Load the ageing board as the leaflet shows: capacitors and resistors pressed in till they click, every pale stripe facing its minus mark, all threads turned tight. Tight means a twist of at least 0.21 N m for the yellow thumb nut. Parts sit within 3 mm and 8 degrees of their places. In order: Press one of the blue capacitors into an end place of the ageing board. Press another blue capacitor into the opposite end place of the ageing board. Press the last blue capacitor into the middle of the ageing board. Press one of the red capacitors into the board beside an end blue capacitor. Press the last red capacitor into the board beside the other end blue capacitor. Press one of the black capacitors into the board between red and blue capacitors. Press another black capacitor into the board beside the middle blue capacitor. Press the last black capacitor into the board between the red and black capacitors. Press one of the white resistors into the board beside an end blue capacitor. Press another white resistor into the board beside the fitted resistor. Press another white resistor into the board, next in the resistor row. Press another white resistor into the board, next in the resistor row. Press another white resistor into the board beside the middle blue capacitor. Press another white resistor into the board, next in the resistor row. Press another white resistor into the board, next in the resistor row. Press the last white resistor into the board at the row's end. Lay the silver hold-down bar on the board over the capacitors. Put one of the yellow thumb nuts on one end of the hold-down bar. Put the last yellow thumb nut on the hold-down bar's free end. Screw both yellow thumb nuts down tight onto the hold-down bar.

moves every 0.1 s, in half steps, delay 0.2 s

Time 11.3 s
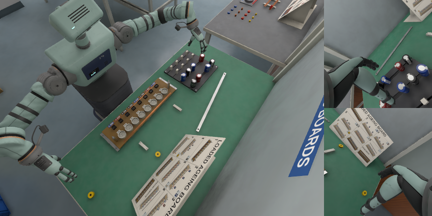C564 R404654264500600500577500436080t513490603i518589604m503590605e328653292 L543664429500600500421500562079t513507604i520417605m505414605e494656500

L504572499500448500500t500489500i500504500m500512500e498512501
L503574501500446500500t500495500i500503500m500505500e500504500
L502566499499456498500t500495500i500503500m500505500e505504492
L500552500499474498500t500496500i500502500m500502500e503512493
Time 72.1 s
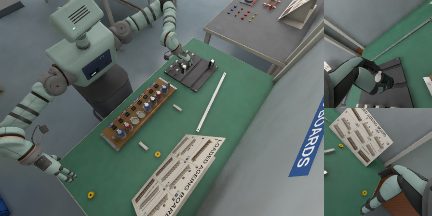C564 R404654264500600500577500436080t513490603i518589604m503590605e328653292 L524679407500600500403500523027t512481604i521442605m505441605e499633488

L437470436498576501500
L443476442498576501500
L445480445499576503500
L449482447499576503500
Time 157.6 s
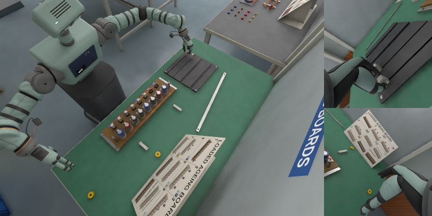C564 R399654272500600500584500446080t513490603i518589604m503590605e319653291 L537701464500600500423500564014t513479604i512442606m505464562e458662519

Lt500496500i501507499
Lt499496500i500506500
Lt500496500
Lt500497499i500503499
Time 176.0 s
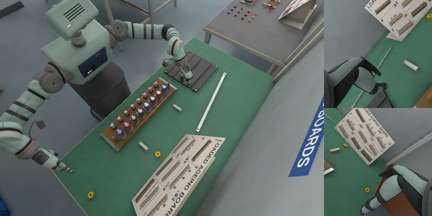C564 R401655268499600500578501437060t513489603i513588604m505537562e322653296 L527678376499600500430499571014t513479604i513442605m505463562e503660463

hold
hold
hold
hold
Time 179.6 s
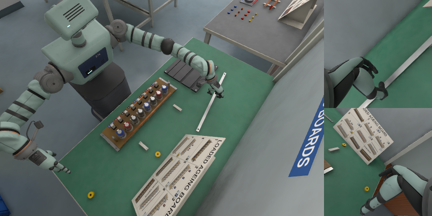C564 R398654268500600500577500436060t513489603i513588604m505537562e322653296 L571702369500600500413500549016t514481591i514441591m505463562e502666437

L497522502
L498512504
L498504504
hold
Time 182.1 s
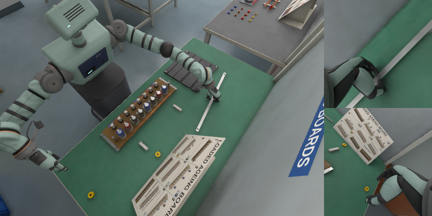C564 R398654268500600500577500436033t513507605i513571605m505537563e322653296 L571712369500600500413500549005t515474590i516450592m505463559e500670437

R513496520 L496466505i503518489
R529494538 L491434508
R542494554e519470492 L470416524t502482490m500500498
R547498562e527474490 L445414540
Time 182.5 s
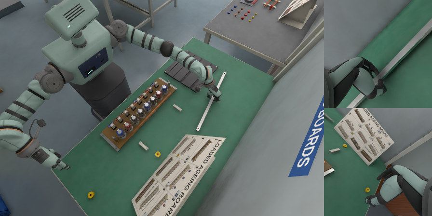C564 R401654271500600500577501436034t513507605i513571605m505537562e322652296 L570708370500600500413500549005t515474591i516450592m505463556e501669437

R551500567e535478487 L426426551
R552500566e548486483 L413438554500502500500i503517487m500500498
R554502565e561496480 L406452554501504502500
R556504564e570502479 L401458550500504504500e498476575
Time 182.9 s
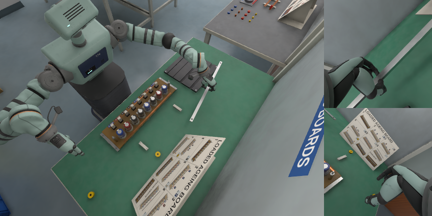C564 R412655284499600500577501436034t513507605i513571605m505537562e327645294 L558692378501600499413502549005t515474591i516451593m505463555e503667452

R556504564e573504481 L397464543500504504500
R554502565e578502485 L391468537502506503500
R554504565 L387472528502508503500
R553506563 L386476519502508503500
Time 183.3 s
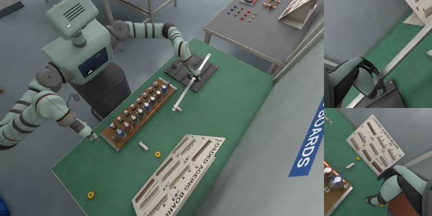C564 R424656298499600500577501436034t513507605i513571605m505537562e340644291 L536684388502600499414502551005t515474591i516451592m505463553e503662470

R551510564 L385480506502506503500
R550514563 L383482492499506503500
R542520549e567514504 L385484474499508503500
R528524536 L390488459502508503500
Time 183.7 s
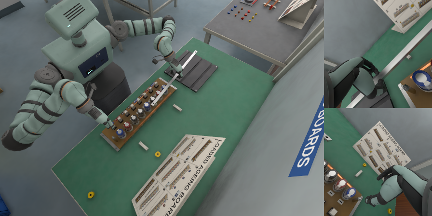C564 R436658312499600500577500436034t513507605i513571605m505537562e357642289 L511680391502600500417502556005t515474591i516451592m505463553e502655476

R514516517 L396490443502508503500
R502504506 L402492430499508503500
R497498502 L412494419500506500500e499492374
L423496411500506500500e488498372
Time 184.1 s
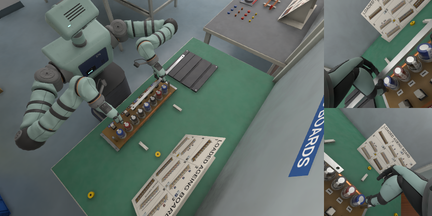C564 R442663318499600500577500436034t513507605i513571605m505537562e368643290 L489678381501600500420500560005t515474591i516451592m505463553e505651462

L434498405e478500378
L441500405498504501500e469504389
L453498413e466510407
L464498430
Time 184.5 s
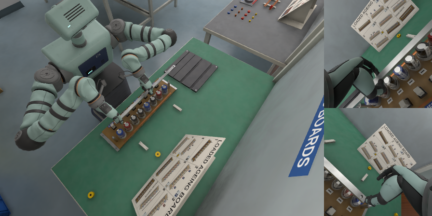C564 R442663318500600500577500436034t513507605i513571605m505537562e368644290 L473679361501600501422500563005t515474591i516451592m505463553e503648434

L482498461
L495496489
L499496503
hold
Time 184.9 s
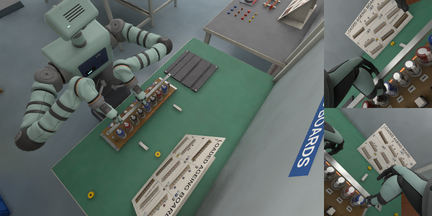C564 R442663318500600500577500436034t513507605i513571605m505537562e368643290 L467679348501600501423500564005t515474591i516451592m505463553e496648419

hold
hold
L501496502
hold
hold
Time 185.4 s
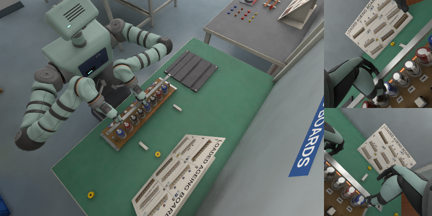C564 R442663318500600500577500436034t513507605i513571605m505537562e368644290 L467679348500600500423500564005t515474591i516451592m505463553e497648419

hold
R501508502499502498500 L500502500
R500522500 L499510498
R502536499 L500516496502498499500
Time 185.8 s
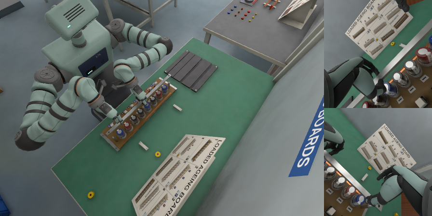C564 R442663318500600500577500436034t513507605i513571605m505537562e368644290 L467679348500600500423500564005t515474591i516451592m505463553e497648419

R502544499 L500518496
R500548500 L499516498502500499500
R499548503e498546501 L500510500502500499500
R499542503e499544503 L498504501
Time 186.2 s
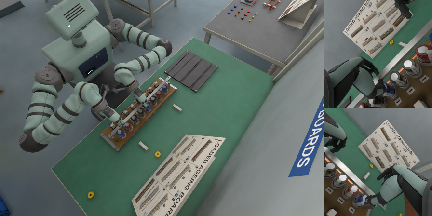C564 R443672317500600500577500436034t513507605i513571605m505537562e367649290 L467684346501600501422500563005t515474591i516451592m505463553e496651418

R499532503e499534503
R499520503e502524503
R499510503
R498504504
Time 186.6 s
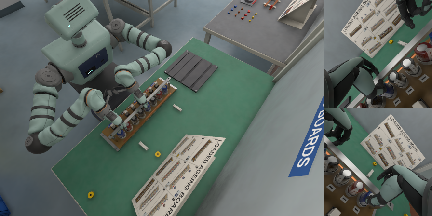C564 R443681317500600500577500436034t513507605i513571605m505537562e366657290 L467685346501600502422500563005t515474591i516451592m505463553e496652417

R498498504
hold
hold
hold
hold
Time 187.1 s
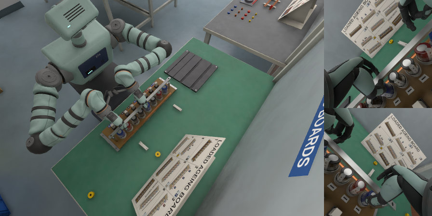C564 R443682317501600500577500436034t513507605i513571605m505537562e366659290 L467685346501600502422500563005t515474591i516451592m505463553e496652417

hold
hold
R499496503
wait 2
Rt500505500i500495500
hold
R499496503t500505500i500495500
Rt500504500i500495500
Rt500504500i500495500 Lt503482490m500499499
Rt500504500i500495500
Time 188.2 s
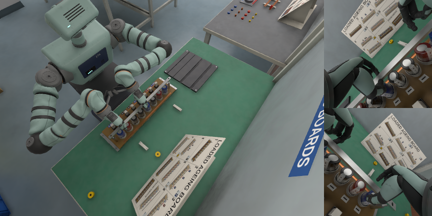C564 R443682317501600500577500436027t513511605i513567605m505537562e366658290 L467685346501600502422500563005t515474591i516451592m505463553e496652417

Rt500504500i500495500
Rt500504500i500495500
Rt500505500i500495500
Rt500505500i500495500
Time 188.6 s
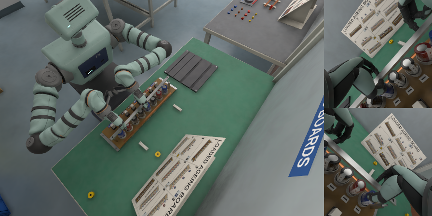C564 R443682317500600500577500436020t513516605i513561605m505537562e366658290 L467685346501600502422500563005t516474591i516451592m505462552e496652417

Rt500505500i500494500
Rt499505500i500494500
Rt499505500i500494500
Rt499505500i500494500
